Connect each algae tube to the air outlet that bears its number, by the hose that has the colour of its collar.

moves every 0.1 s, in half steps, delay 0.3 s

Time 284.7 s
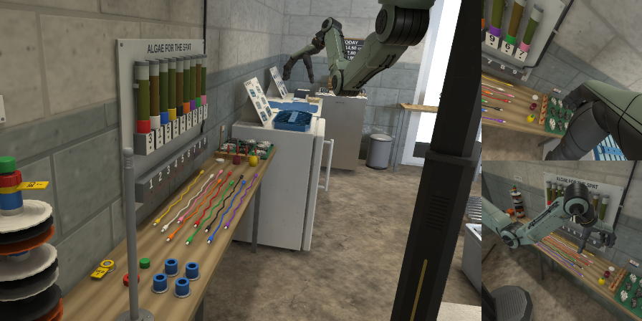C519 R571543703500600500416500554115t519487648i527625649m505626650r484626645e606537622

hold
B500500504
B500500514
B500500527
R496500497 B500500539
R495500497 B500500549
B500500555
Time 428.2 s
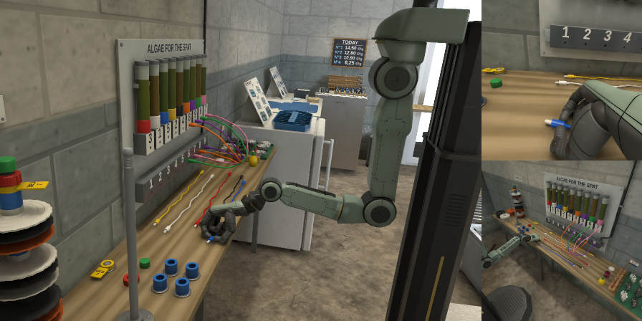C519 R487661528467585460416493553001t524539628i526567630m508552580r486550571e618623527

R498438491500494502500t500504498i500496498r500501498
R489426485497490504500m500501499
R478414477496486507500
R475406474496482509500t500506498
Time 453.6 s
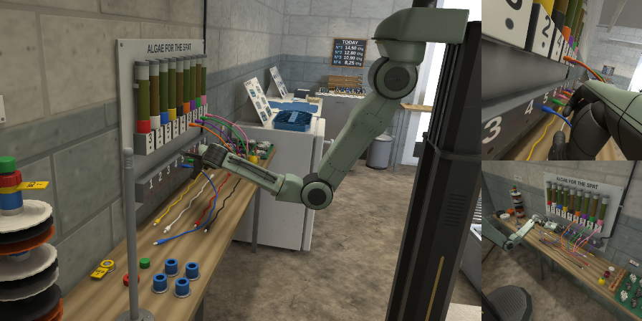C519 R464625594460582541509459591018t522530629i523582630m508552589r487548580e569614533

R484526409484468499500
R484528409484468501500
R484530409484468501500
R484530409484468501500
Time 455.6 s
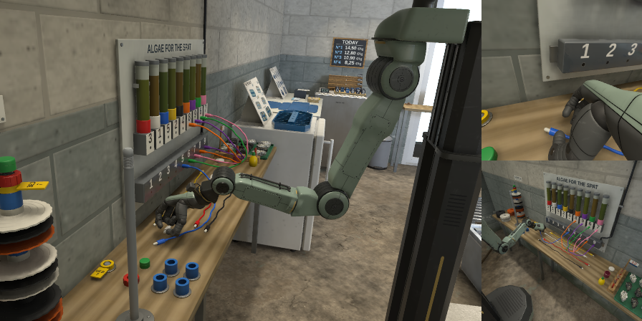C519 R449651521462586465433500574017t522530629i523582630m508552589r487548580e579618526

R495538497500492502500i500495500
R498530498t500502500i500495500
R500520500t500502500i501495500
R500510500t500503500i501495500
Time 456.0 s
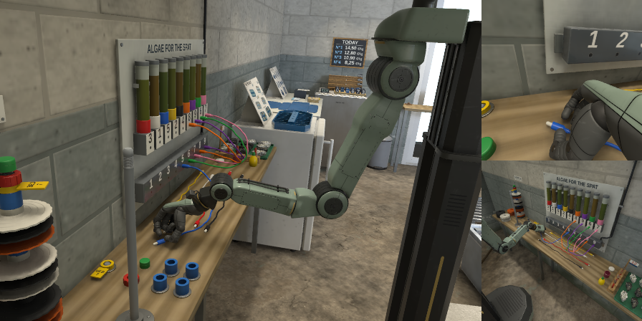C519 R448658520464586463429500570010t522535629i523576631m508552589r487548580e579618526

Rt500503500i501495500
Rt499504500i500495500
Rt500501499i500498499
Rt500506498i501494497m500500498r500501497
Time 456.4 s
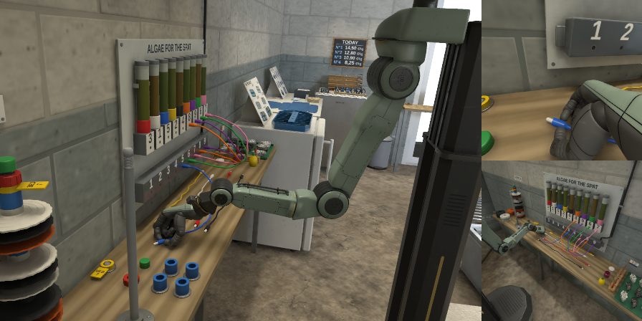C519 R448661520464585463428499569004t523538629i525570631m508552589r487548580e579618526

Rt500510496i502490495m500500496r500500496
Rt500511496i502489495
Rm500500496r500500497
Rm500500496r500500497
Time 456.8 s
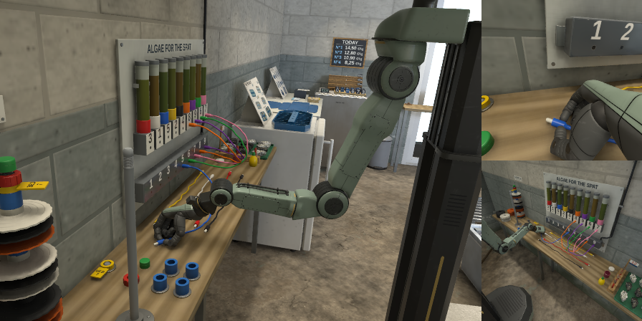C519 R448661520464585463428499569002t523539628i525567630m508552587r487549577e579618526

Rm500500496r500500497
Rm500500496r500501497
Rm500500496r500501497
R502502500
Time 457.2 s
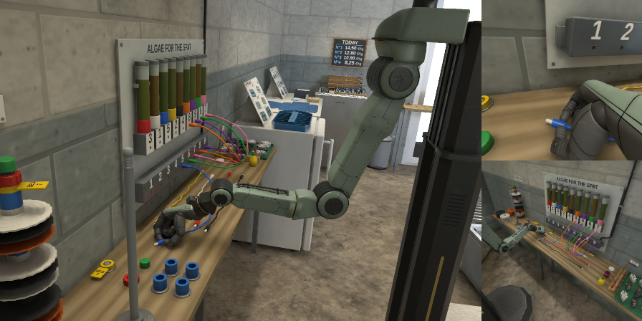C519 R448661520464585463428499569001t523539628i525567631m508552582r487548574e579618526

R504484501m500501497r500501497
R507462504502502498500
R511444508504506501500t501507497i501493496m500501498r500501498
R513440517506512501500t501506498i501494497r500502498
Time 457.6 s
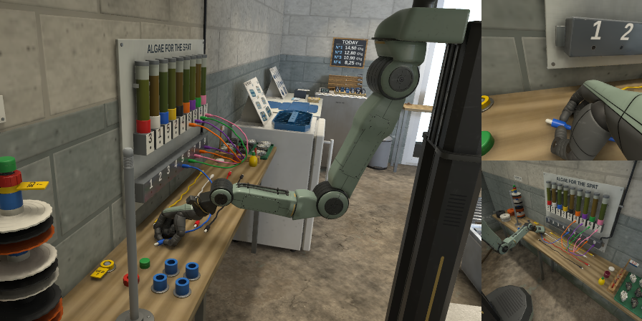C519 R448661520464585463428500569001t522539628i525567631m508553578r487549570e579618526

R516434532508522500500t502507497i502493496
R517426546512530500500t502509496i502492495
R517422555516534501500t502510496i502491495
R518420559518534502500t501511495i501490494
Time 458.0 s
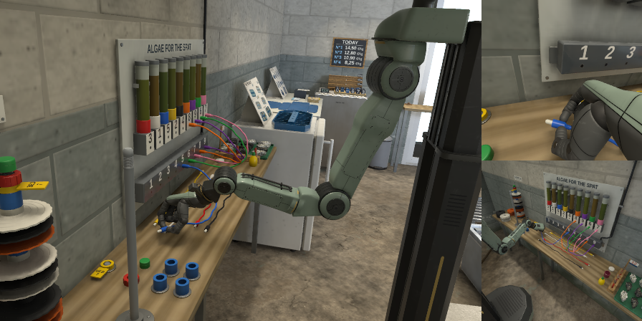C519 R451649523461586468433497574002t522539629i525567631m508554576r486552567e581618526

R518416561518534502500
R518414561518534502500
R516416562518534502500t502510496
R516418562520536502500
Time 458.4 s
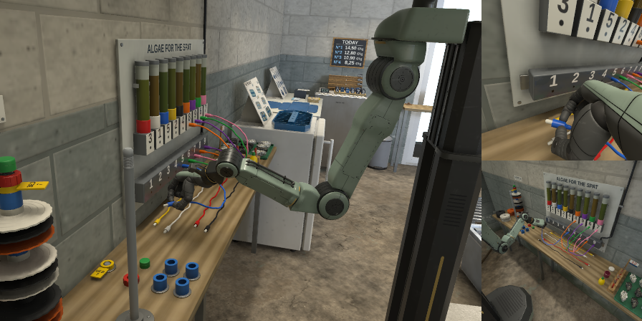C519 R455629538453588492456485589002t522539628i525567631m508554575r486552567e578617525

R516420562518536502500
R516422561518536502500
R516428559516536501500
R515432554516536503500
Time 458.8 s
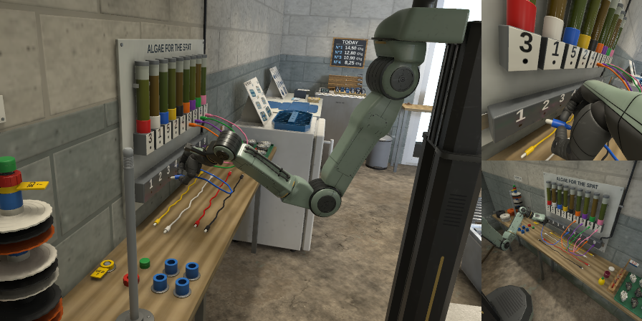C519 R459611552453587516481472594002t522539628i525567631m508554575r486552567e570614524

R513438554515536505500
R510444551515536505500
R498456549513534505500
R485470544509528504500
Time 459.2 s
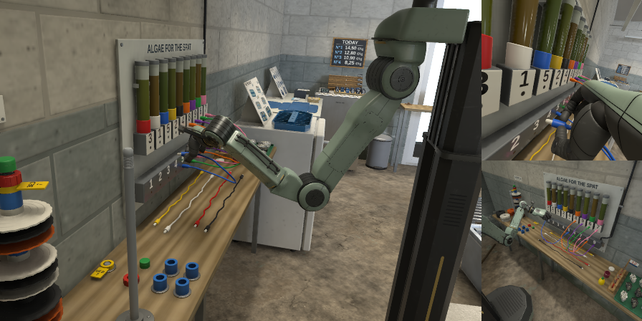C519 R462598564456583535503463593002t522539628i525567631m508554575r486552567e563611523

R471490531506518501500t502509497i502492496
R465506519504510501500t502510496i502491495
R473510511
R484504507
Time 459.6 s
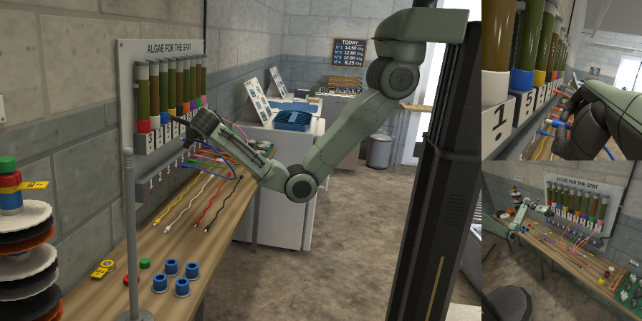C519 R460589575464578551526456586002t522539628i525567631m508554575r486552567e551603524

R493500503500500500500t502509496i501492495
Rt501506498i500495497
Rt501505499
Rt501505498
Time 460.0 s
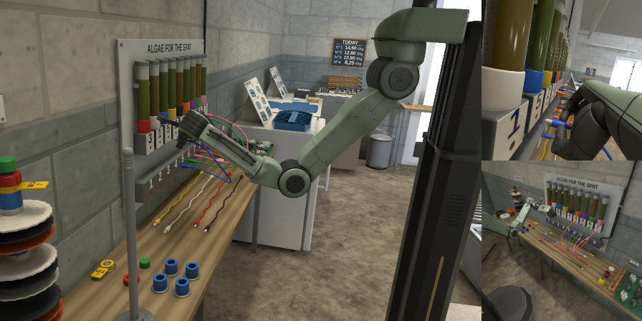C519 R456591577465578553528455585002t522539628i525567631m508554575r486552567e548600525

hold
Ri501495498
hold
R496500501500498500500
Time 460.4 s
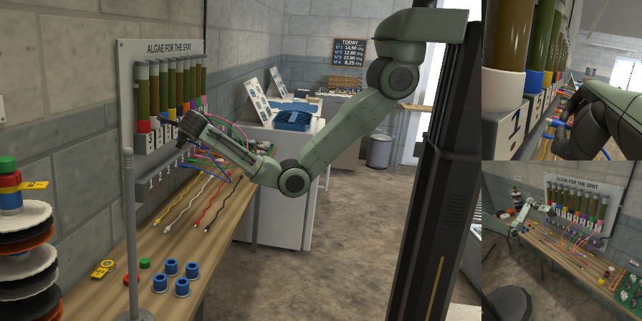C519 R456591577465578553528455585002t523539629i525567631m508554575r486552567e548601524

R487500503500492498500
R480500506500492498500
R478498508500494498500
R480498506
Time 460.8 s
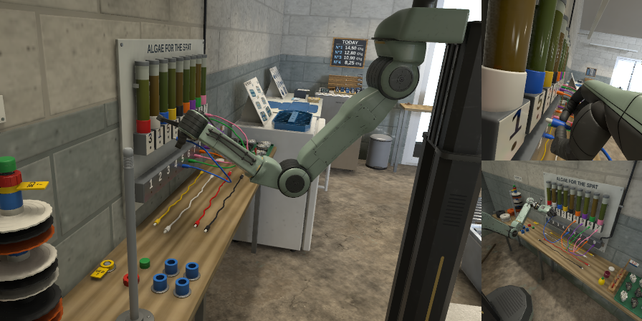C519 R455591577465578552527455585002t523539628i525567632m508554575r486552567e548601525

R483500505500498500500
R489500502
R496498501i501494497
Rt501506498i501493496
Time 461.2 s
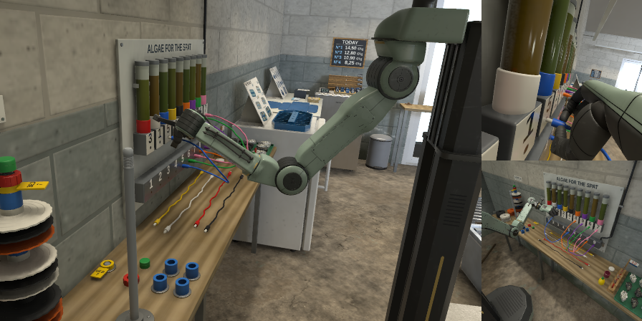C519 R450591578464578551523454586002t523539628i525567631m508554575r486552567e546599525

Rt501507498
Rt502508497i502491495
Rt502509497
Rt502509496i502490494
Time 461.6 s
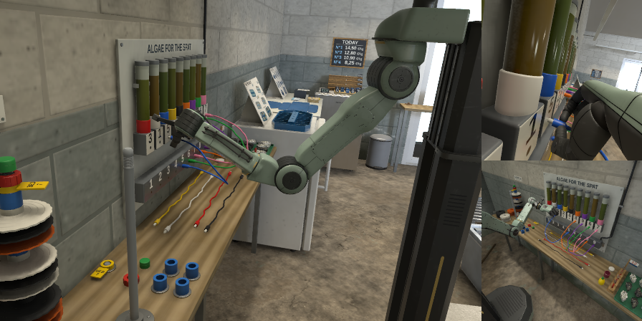C519 R450591579463578551523455586002t522540628i524567631m508554575r486552567e545599526

Rt502510496
R494500499t503516492i503484490m500500501r500499501
R490498498t504524487i505477484
R486496499502500502500
